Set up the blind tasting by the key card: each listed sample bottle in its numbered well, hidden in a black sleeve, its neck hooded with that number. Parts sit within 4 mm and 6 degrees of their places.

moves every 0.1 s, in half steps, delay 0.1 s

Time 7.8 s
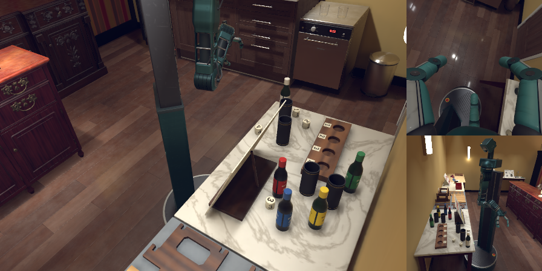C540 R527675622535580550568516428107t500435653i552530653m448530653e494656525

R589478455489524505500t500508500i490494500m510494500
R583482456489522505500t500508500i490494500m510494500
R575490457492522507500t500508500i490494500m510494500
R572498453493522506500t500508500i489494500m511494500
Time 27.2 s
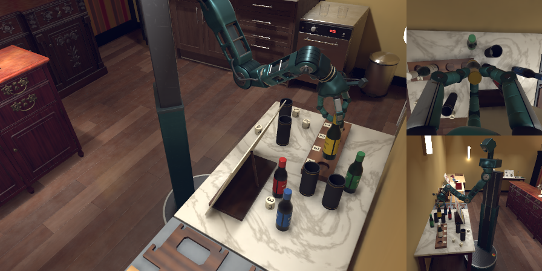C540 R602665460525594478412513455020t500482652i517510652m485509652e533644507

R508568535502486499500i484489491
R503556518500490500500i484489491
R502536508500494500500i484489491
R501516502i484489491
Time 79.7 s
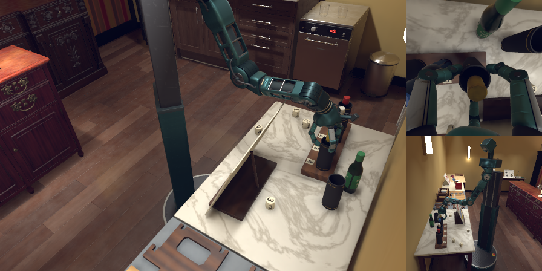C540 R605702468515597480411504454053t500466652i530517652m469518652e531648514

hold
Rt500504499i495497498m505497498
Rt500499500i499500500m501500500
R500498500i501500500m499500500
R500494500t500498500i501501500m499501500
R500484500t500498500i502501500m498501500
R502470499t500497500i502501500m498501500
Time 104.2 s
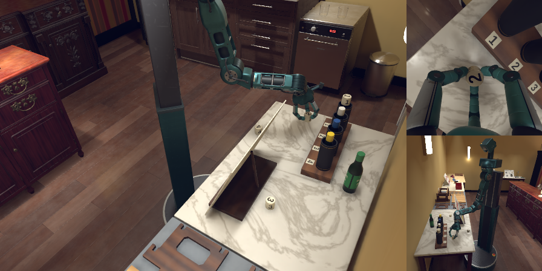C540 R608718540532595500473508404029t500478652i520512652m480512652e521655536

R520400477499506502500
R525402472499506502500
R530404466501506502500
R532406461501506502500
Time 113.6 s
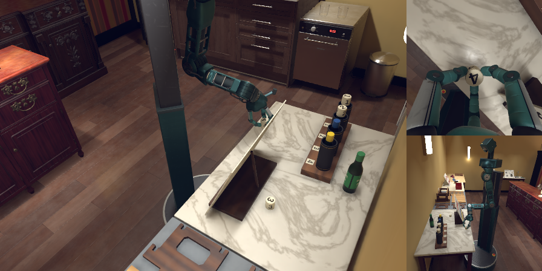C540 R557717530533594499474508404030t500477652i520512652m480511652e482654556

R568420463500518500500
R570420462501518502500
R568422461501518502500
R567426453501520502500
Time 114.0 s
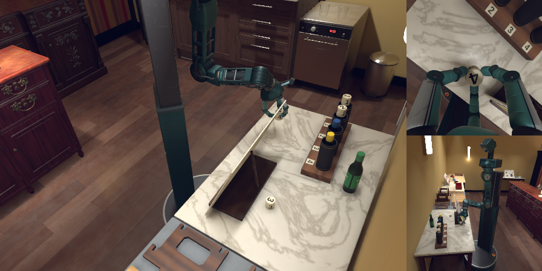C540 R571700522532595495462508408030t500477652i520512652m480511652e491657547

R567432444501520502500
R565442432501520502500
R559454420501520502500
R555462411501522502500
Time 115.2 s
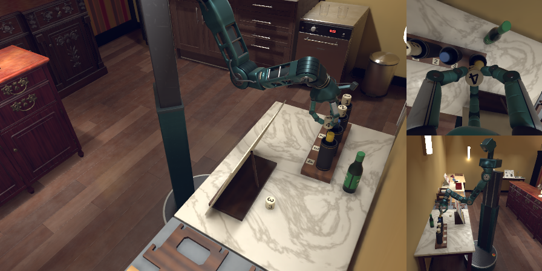C540 R603677472525596484427508433030t500477652i520512652m480511652e531647512

R508502485498504499500m511492495
Rt500506498i494496497m507494496
R500500500i494496498m507494497
Ri494496498m507494496
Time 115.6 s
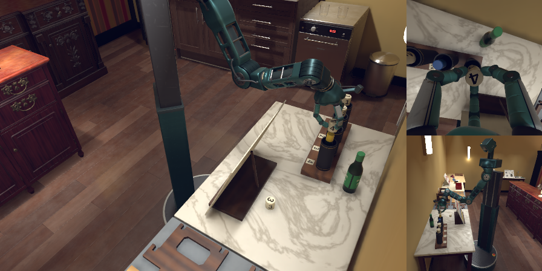C540 R605677468525595482424508435030t500477652i520512652m480511652e533646510

Ri494496498m507494497
R500502500i493495497m507494496
R498510501502500501500i493495497m507494496
R496516501i493495497m507494496
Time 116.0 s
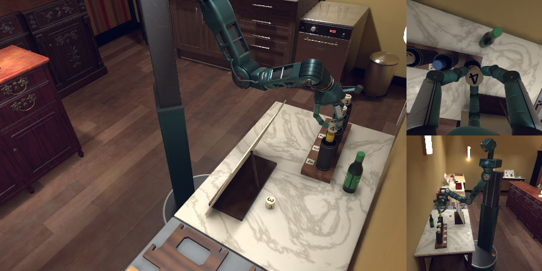C540 R605677468525595482425508435030t500477652i520512652m480511652e532646510

R498520501502500501500i494495497m507494496
R498522501502500501500m507494497
R499522498i494495498m507494497
R499524498i494495498m507494497
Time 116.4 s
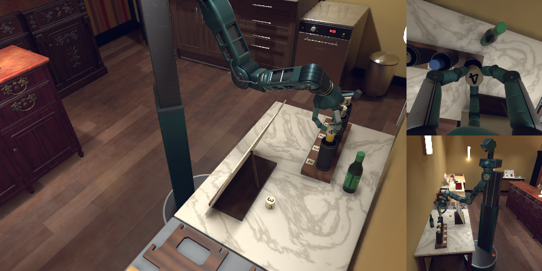C540 R604682468524596484424508435030t500477652i520512652m480511652e532646510

R500530500i494495498m507494497
R499536502i494495497m507494496
R499534502i494495497m507494496
R500526500i494495497m507494496
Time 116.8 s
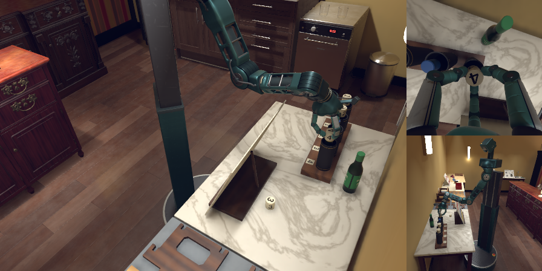C540 R604688468524596484424508435030t500477652i520512652m480511652e531647511

R500514500i494495497m507494497
Ri494495497m507494497
Rt500507498i493495497m508494497
R500506500t500508497i491494496m509493496
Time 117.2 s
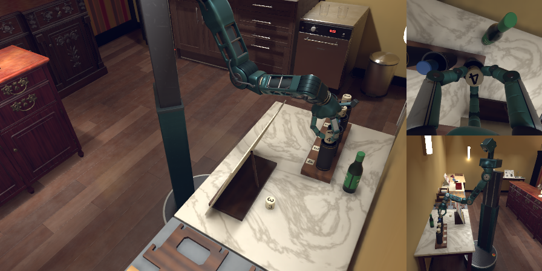C540 R604690468524596484425508435029t500477652i520512652m481511652e531647511

Rt500506498i493495497m507495497
R500504500t500502499i498498499m502498499
Rt500499500i501500500m499500500
R500502500t500498500i501501500m499501500
R500498500t500498500i502501500m498501500
R500486500t500498500i502501500m498501500
R500476500t500495500i505503500m495503500
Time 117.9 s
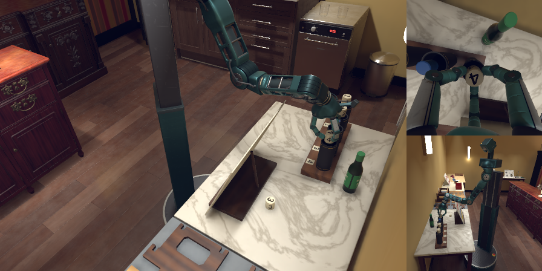C540 R604690468524596484424508435034t500474652i522513652m479512652e531647511

R497470497494496502500t500494500i506503500m494504500
R496470495489490505500t500495500
R495466489483484507500t500497500
R493462485479480508500m498501500
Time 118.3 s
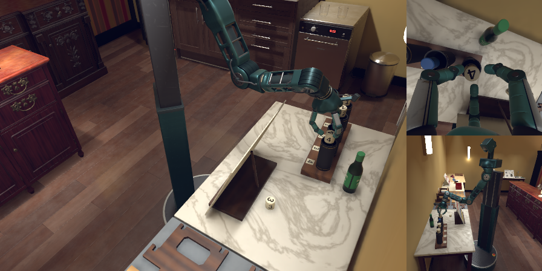C540 R604684467523595480427503431046t500468652i528516652m473515652e532646511

R489460478478478511500
R486460473479478513500t500497500i503501500m497502500
R487468462483480511500
R487478450490482507500
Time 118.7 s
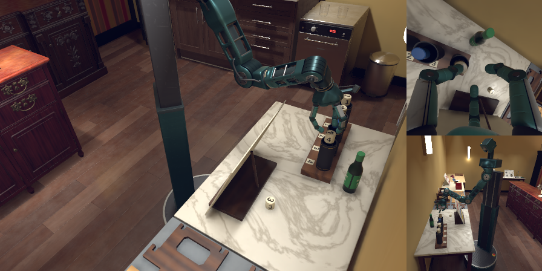C540 R601676462520593469440487421051t500466652i529517652m471517652e534644509

R490490432501486502500
R493498421511492497500
R494504425516496491500
R494506437514500490500
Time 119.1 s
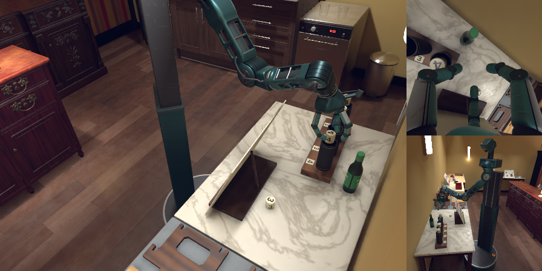C540 R599674448522594473447489416054t500465652i531518652m470518652e537638499

R495504462508502493500
R497500484505502496500
R499498496
hold
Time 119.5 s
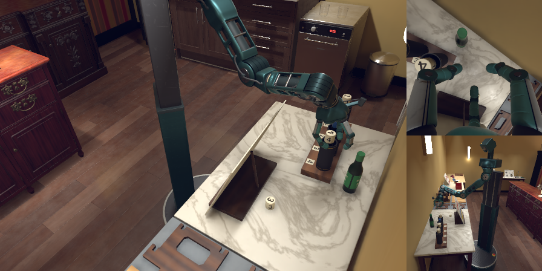C540 R599675441526594479446496416054t500465652i531518652m470518652e536633491

hold
hold
hold
B502500493
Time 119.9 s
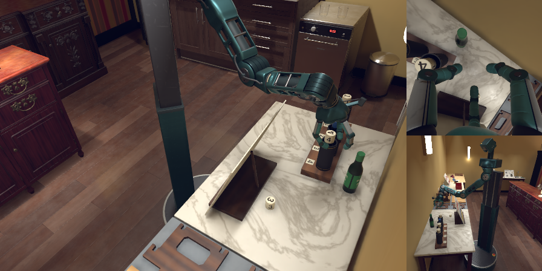C540 R599675440526594479446496416054t500465652i531518652m470518652e536632491

B507500481
R500500500 B512500467
R501502497 B517499454
B520499443
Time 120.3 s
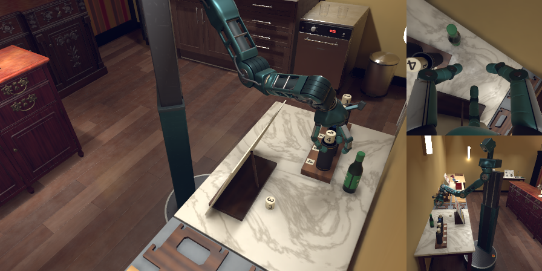C540 R595675434525594477440496420054t500465652i531518652m470518652e536632489

B523499434
R499500498 B526498428
B528498423
B528498422
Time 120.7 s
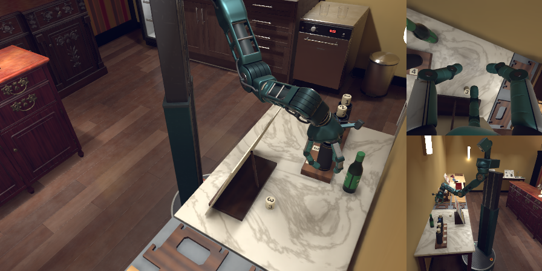C540 R582675414520594472426496433054t500465652i531518652m470518652e536632480

B528498424
B527498426
B525498432
B521499440
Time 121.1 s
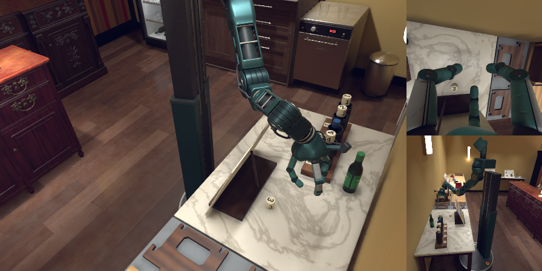C540 R565675395513594469413496451054t500465652i531518652m470518652e533632470

B518499451
B514499462
R500498503 B509499475
R503500502 B504500488
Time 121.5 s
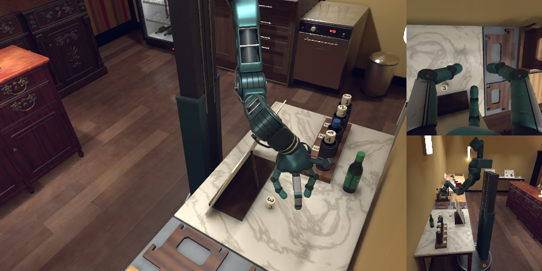C540 R552675386509594467407496463054t500465652i531518652m470518652e530632464

R503500502 B509500491
B522499480
R501500498 B538498466
B548498457
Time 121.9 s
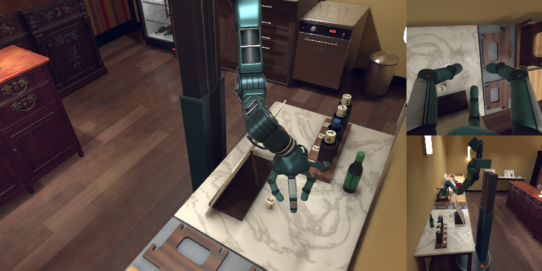C540 R549674383508594466405496468054t500465652i531518652m470518652e532632461

B553498455
R506504494 B549498457
B538499465
R490496506 B521499480
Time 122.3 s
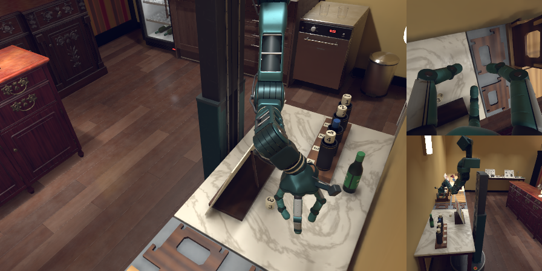C540 R550676367502594466402496481054t500465652i531518652m470518652e540632449

hold
R493494510
hold
hold
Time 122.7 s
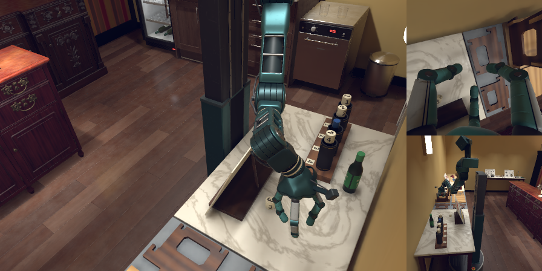C540 R548675366503594466402496483054t500465652i531518652m470518652e542632446

hold
hold
hold
hold
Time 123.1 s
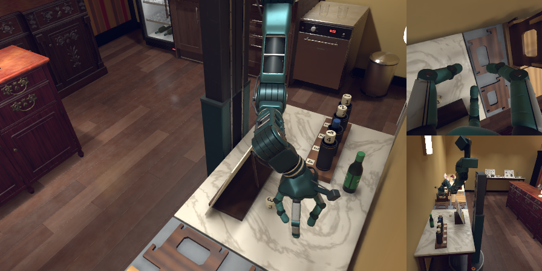C540 R548675365502594466402496483054t500465652i531518652m470518652e542633446

hold
hold
R503508499499494502500
R504516502500488504500
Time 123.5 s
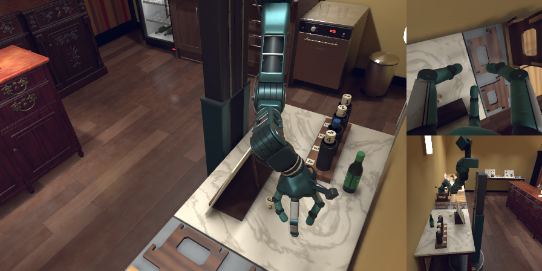C540 R548675366502594466402496482054t500465652i531518652m470518652e542632446

R504526506500482509500
R503532508499476511500
R505540513499470511500
R505544513498466513500
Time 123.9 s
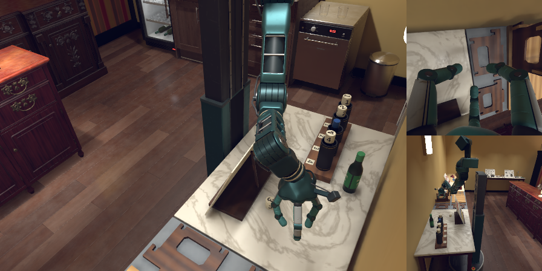C540 R548681367502594466406490468054t500465652i531518652m470518652e543633446

R506546514498464513500
R506544514498462513500
R504542515499462511500
R503540517499464511500
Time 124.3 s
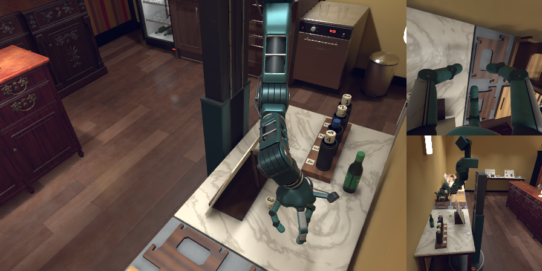C540 R550691370503594465419482445054t500465652i531518652m470518652e544633446

R502538519501464512500
R501538521501462512500
R499536520501462512500
R499536520502462510500
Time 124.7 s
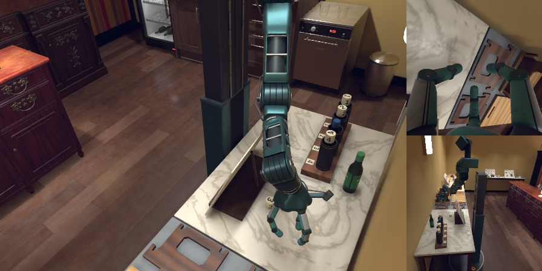C540 R550699374505594466438476425054t500465652i531518652m470518652e546633445

R501534521502464510500
R500530522502464510500
R499530524504462511500
R497528523504462511500
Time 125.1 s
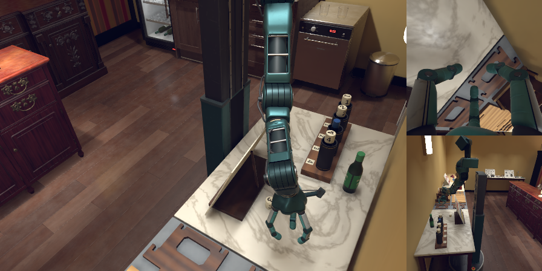C540 R550706379507595469463473411054t500465652i531518652m470518652e547633445

R497524523504464511500
R497524525505464509500
R498522526505462509500
R497520525505462509500
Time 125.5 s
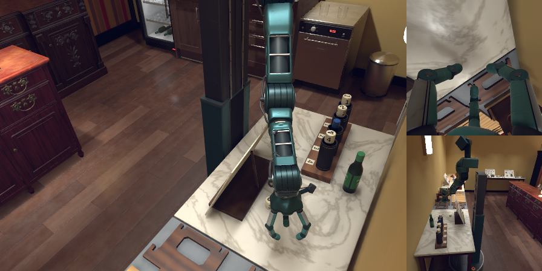C540 R549711384508596473490474404054t500465652i531518652m470518652e549633445

R496520527506464510500
R497518528508464511500
R499516529508464511500
R497516528509464509500
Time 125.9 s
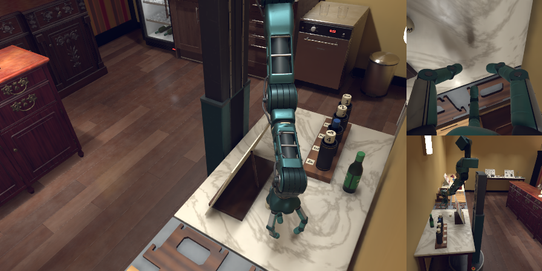C540 R549715390508598480518479404054t500465652i531518652m470518652e551634446

R497514530511464510500
R497512530511464510500
R497512532512464508500
R499512533513464509500
